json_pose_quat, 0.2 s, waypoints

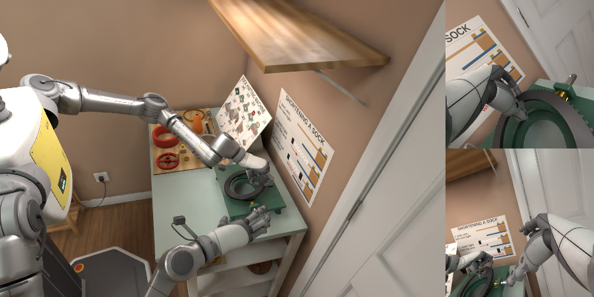R 583 -273 267, 61 64 -47, 79 -45 42, 104, tips 9 -10 133, 25 112 135, 6 113 135, -11 113 131. L 771 -79 109, 26 -21 -94, -76 56 -34, 5, tips 17 -36 122, 19 -66 124, 7 -49 68, -12 -47 60. Base. Camera 345 -651 898, 30 69 -66, 93 -37 4
{"right": {"position": [0.583, -0.273, 0.267], "rotation": [0.078, -0.681, -0.521, -0.509], "gripper": 0.104, "thumb": [0.009, -0.010, 0.133], "index": [0.025, 0.112, 0.135], "middle": [0.006, 0.113, 0.135], "ring": [-0.011, 0.113, 0.131]}, "left": {"position": [0.771, -0.079, 0.109], "rotation": [0.071, -0.442, 0.880, -0.157], "gripper": 0.005, "thumb": [0.017, -0.036, 0.122], "index": [0.019, -0.066, 0.124], "middle": [0.007, -0.049, 0.068], "ring": [-0.012, -0.047, 0.060]}, "base": [0.000, 0.000, 0.000]}

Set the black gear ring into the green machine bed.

{"right": {"middle": [0.007, 0.113, 0.135]}, "left": {"position": [0.775, -0.082, 0.092], "rotation": [0.043, -0.442, 0.891, -0.096], "gripper": 0.000, "thumb": [0.024, -0.059, 0.111], "index": [0.022, -0.049, 0.116], "middle": [0.007, -0.048, 0.068]}, "base": [0.000, 0.000, -0.001]}
